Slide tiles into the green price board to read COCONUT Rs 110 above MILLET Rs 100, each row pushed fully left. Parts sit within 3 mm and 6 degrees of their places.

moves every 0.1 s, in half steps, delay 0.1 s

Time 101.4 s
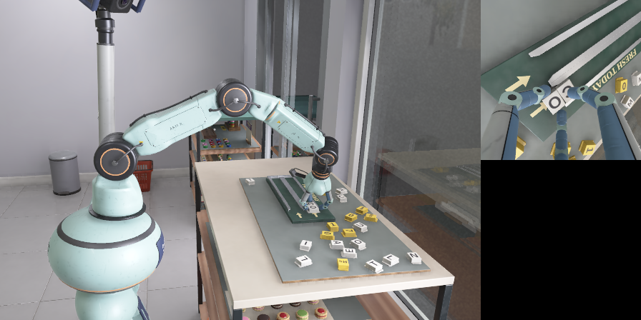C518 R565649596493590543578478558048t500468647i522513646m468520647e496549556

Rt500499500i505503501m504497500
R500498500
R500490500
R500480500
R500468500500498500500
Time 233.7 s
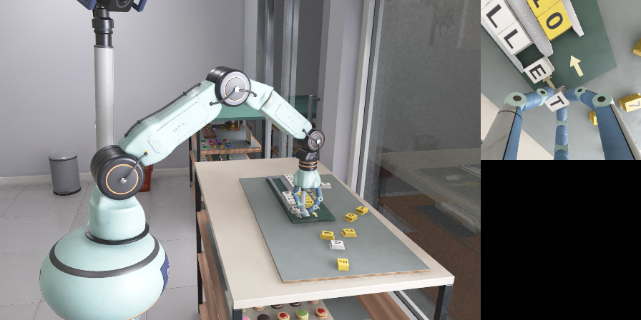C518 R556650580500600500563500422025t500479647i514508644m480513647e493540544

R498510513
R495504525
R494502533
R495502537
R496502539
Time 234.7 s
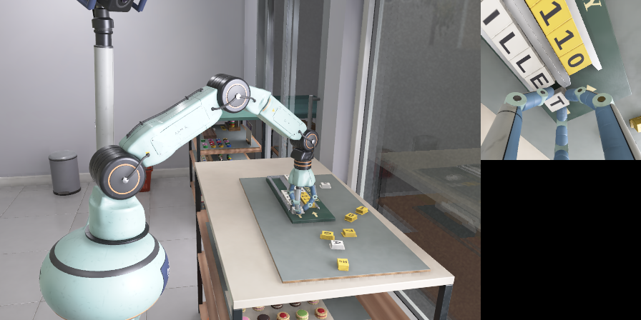C518 R554652593500600500563500422027t500478647i514509644m479514647e492545551

Rt500494500i505503500m496502500
Rt500490500i509505502m492503500
Rt500493500i509505502m495501500
Rt500497500i507504502
Ri505502501m500499499
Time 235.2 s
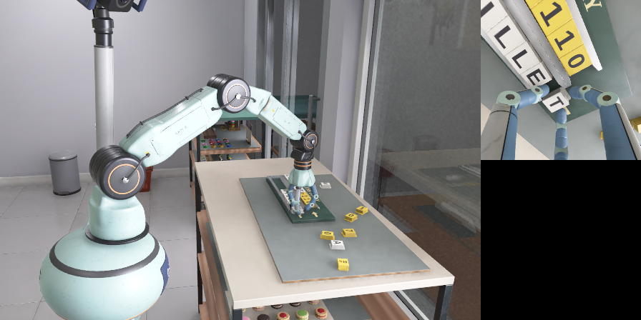C518 R554652593500600500563500422045t500469647i524514646m473516647e492545551

hold
hold
hold
R500492500
R500482500
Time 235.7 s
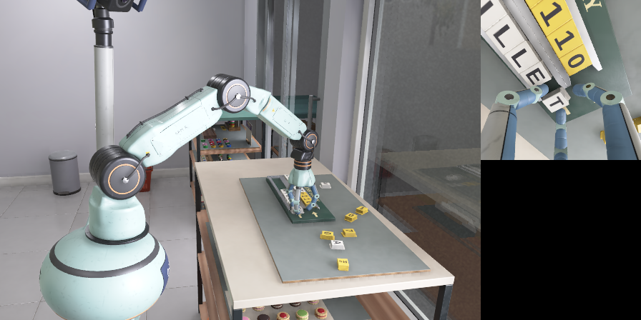C518 R554651593500600500563500422046t500469647i526515646m473515646e492544551

R499470498
R500464494498502501500
R507470475499508503500
R514480452499514504500
R522486422497520505500
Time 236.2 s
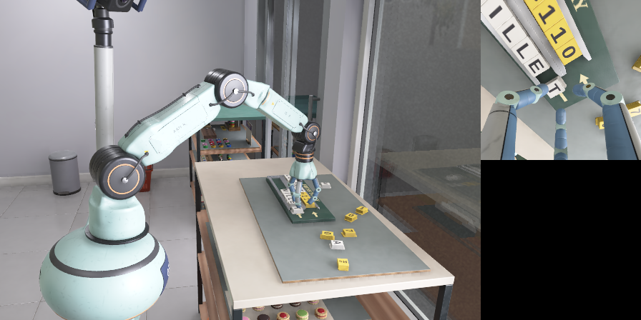C518 R556644587498600499558500419046t500469647i526515646m473515646e491540547

R525486400497528505500
R528490389497532505500
R529494386497532503500
R529498384497532503500
R529502384498532501500
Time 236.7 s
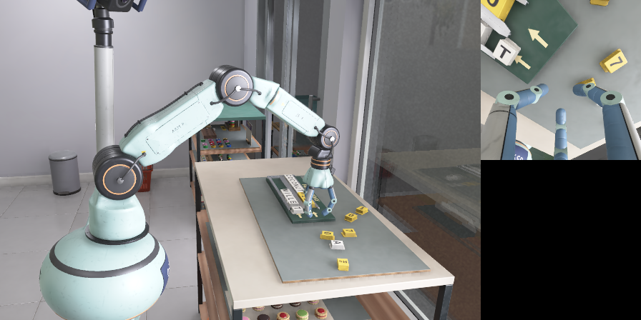C518 R563641558494600499533500405046t500469647i526515646m473515646e495537533

R530508383499534498500
R529512384499534498500
R527518387499532496500
R528522389498532494500
R522520403498528494500
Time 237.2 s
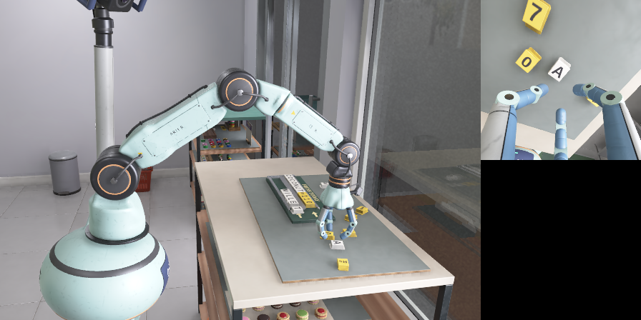C518 R572646523497600500499500400046t500469647i526515646m473515646e500538517

R519516421498522494500
R514512450499514496500
R505506475499508498500
R501502491
hold
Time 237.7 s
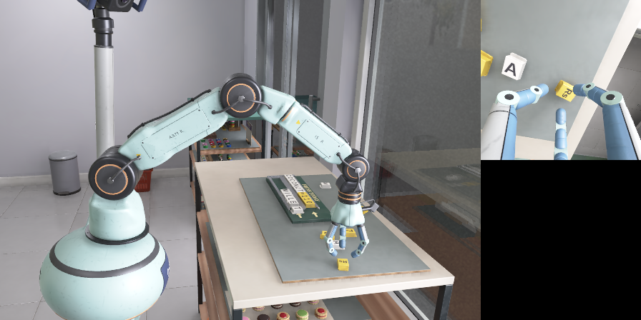C518 R575648514499600500489500401046t500469647i526515646m473515646e501540511

hold
R498514501
R498528501
R498534501
R498530501499500498500t500507499i496498500m505497500
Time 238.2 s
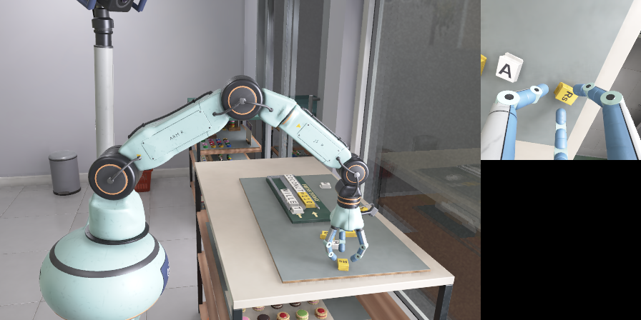C518 R575653514499600500489500401046t500469647i526515646m473515646e502542511

R497520499t500513499i490495500m510494500
R500508500t500513499i490494500m510494500
R500502500t500512500i490494500m510494500
Rt500499500i498499499m503499499
Rt500499499i495498497m506498497
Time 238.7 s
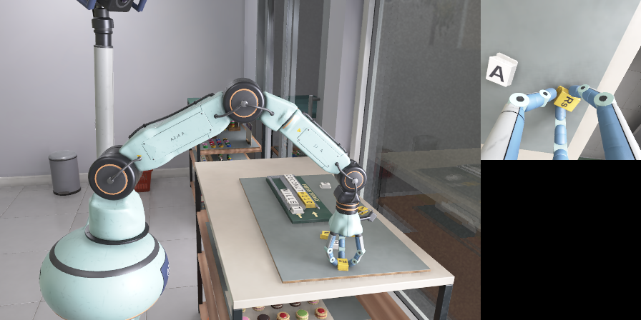C518 R574655513500600500489500401026t500484646i520511648m480510648e503543511

hold
hold
R500496500
R500488500
R499476503
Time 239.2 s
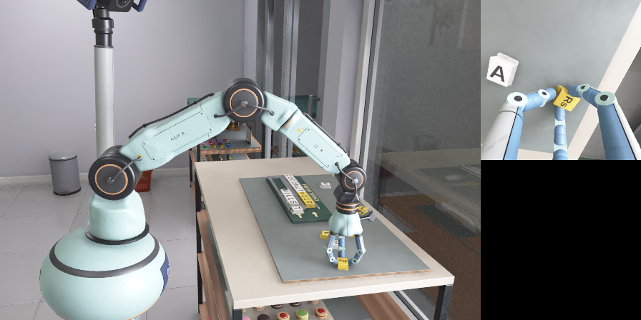C518 R574654514500600500489500401026t500482645i521510646m480510647e503542511

R497468505500496500500
R492470521501482502500
R487480544501464504500
R477488572499444504500
R469490594499426504500
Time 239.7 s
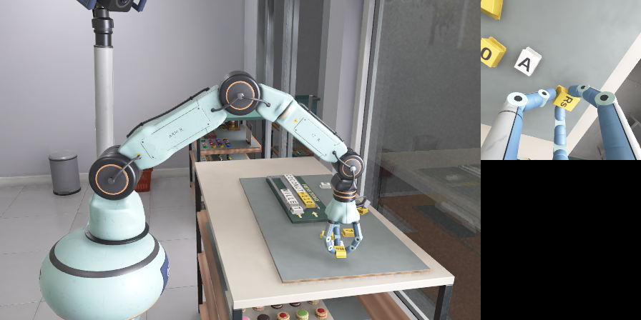C518 R570648526498600499522500403026t500482645i521510646m480510647e499538516

R465490603501416504500
R462494606504412505500
R465494608503412503500
R464496606503412501500
R464498606502412499500
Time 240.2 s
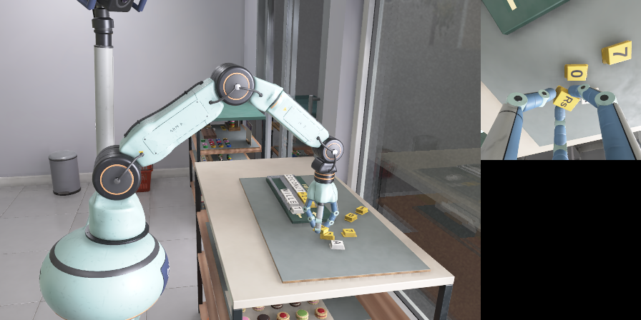C518 R561646552497600498583502444026t500482645i521510646m480510647e494535530

R463500608504412499500
R465502601504418499500
R469502587504428499500
R479502561504448499500
R489500533504472499500
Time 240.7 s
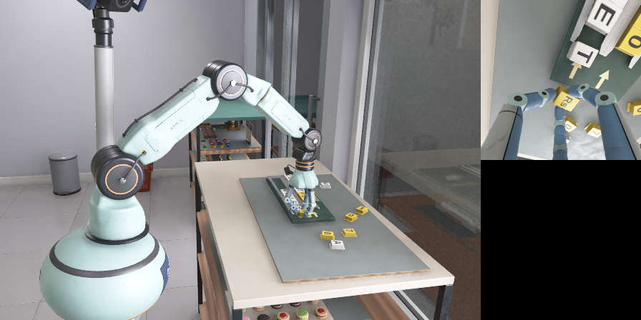C518 R552646577499600499599501511026t500482645i521510646m480510647e489534542

R496500514502488499500
hold
hold
hold
hold
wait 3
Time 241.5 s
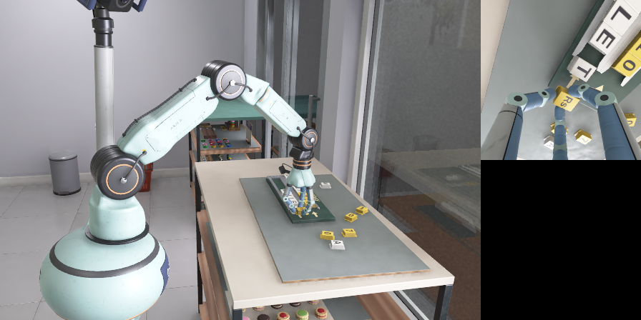C518 R551646578500600500599500516026t500482645i521510646m480510647e489534543

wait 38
R500506500
R500512500500502500500
R500518500
R498520501499502498500
R498516507
R498510513500502500500
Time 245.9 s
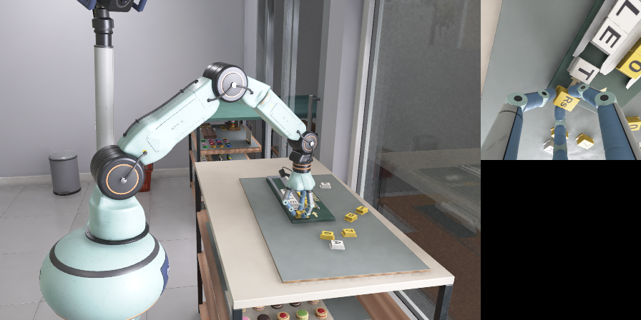C518 R551650579500600500599500515026t500482645i521510646m480510647e490536544

R497506524
R496502533
R493500538
R493500538
R494502535
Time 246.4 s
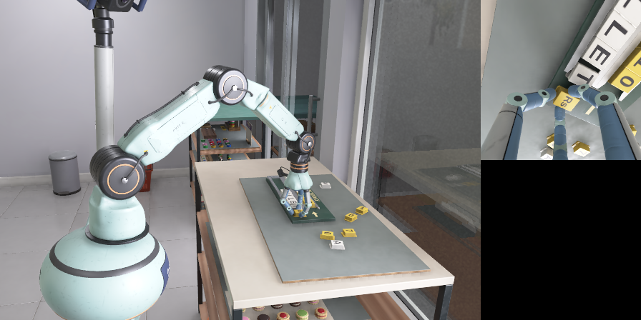C518 R550651587500600500599500514026t500482645i521510646m480510647e490539549

R497502530m505499498
R498500520t500496500i497500498m502501498
Rt500491501i502503500m497504500
Rt500488501i506505500m494506500
Rt500491501i506505501m494505501
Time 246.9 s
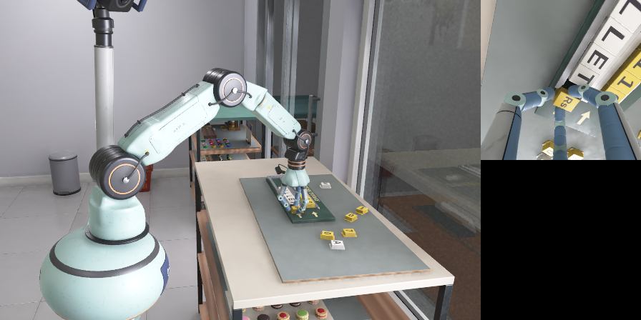C518 R549652592500600500599500514033t500476646i522511646m478512646e489541551

Ri506505500m496503500
Ri504503500
Ri503502500
R500498500
R500490500i501501501
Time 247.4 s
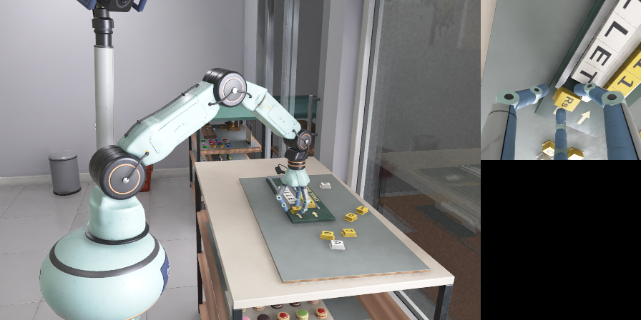C518 R549651592500600500599500514047t500469647i528516646m473516646e489541551

R501478502i499500500
R503466501502502499500i498499500
R511462501504512499500
R525470500506530498500i499499500
R543482503510550499500
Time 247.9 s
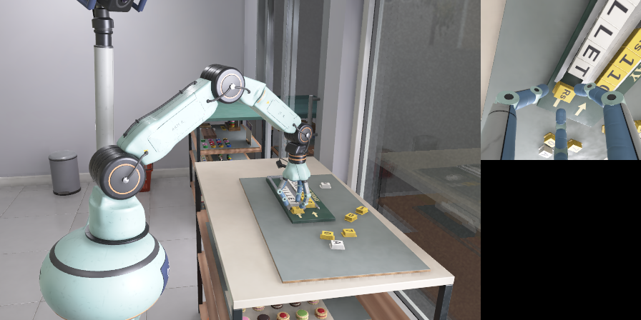C518 R551644592501600502600499508046t500469647i527516647m473516646e488538549

R558486505516570497500
R568486504518580498500
R571488505521584500500
R571490505523586499500
R571494507525586500500
